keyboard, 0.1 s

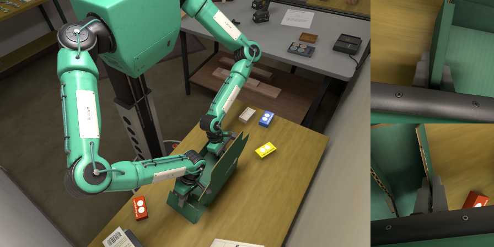R -85 929 379, -27 89 -36, -55 -45 -70, 3. L 114 960 601, 32 91 -25, -61 0 -79, 9. Base. Camera 1843, -6 76 65, 100 8 0

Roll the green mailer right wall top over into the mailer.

R> x2 L> x9
